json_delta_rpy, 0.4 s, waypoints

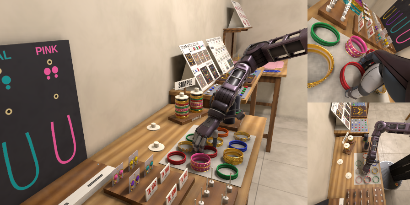R 462 -56 16, 0 0 -100, 57 82 0, 61, tips 13 3 105, 18 77 105, 4 76 105, -10 72 102, -24 73 92. Base. Camera 388 688 454, 33 -89 -32, -94 -34 -4

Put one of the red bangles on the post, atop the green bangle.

{"arm": {"position": {"x": -5.0, "y": -25.5, "z": 44.2}, "grip": 0.57, "thumb": {"thumb_x": 0.4, "thumb_y": 10.1, "thumb_z": 0.4}, "index": {"index_x": -0.5, "index_y": -9.5, "index_z": 0.0}, "middle": {"middle_x": 0.1, "middle_y": -1.4, "middle_z": 0.0}, "ring": {"ring_x": 0.0, "ring_y": -0.2, "ring_z": 0.0}, "little": {"little_x": 0.0, "little_y": -0.2, "little_z": 0.0}}, "base": {"forward": 0.0, "left": 0.2, "turn_left": 0.0}}
